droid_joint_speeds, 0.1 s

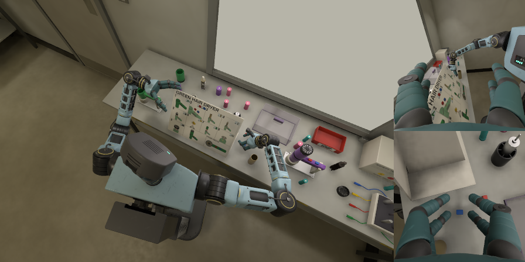R joints -8 78 -7 104 -79 59 -146, 440 -352 869, 25 45 -86, 88 -48 0, 32, tips 19 -24 131, 19 24 131, -19 24 131, -19 -24 131. L joints 42 19 -9 98 -65 92 -140, 440 60 1195, -25 -97 -7, -96 25 -10, 112, tips 19 66 131, 19 -66 131, -19 -66 131, -19 66 131. Torso joints 700. Base. Camera -48 -208 1997, 39 12 -91, 24 -97 -2

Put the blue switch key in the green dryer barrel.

[0.09, -0.18, -0.16, -0.14, -0.13, -0.03, -0.10, 0.71, 0.000, 0.000, 0.000, 0.000, 0.000, 0.000, 0.000, 0.000, 0.000, 0.000, 0.000, 0.000, 0.00, 0.00, 0.00, 0.00, 0.00, 0.00, 0.00, 0.00, 0.000, 0.000, 0.000, 0.000, 0.000, 0.000, 0.000, 0.000, 0.000, 0.000, 0.000, 0.000, 0.000, 0.000, 0.000, 0.00]
